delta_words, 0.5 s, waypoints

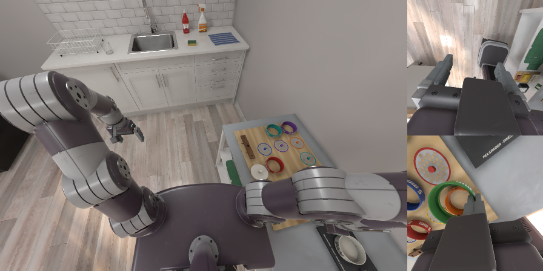R 499 705 16, 5 100 -4, -21 -3 -98, 5. L -358 570 357, 0 100 0, 100 0 6, 94. Base. Camera 802, 0 83 55, 100 0 0

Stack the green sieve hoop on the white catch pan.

R right 39 down 5 near 120 tipnear 2 cw 20 tipright 6 close 5 L right 0 tipaway 0 B500500500
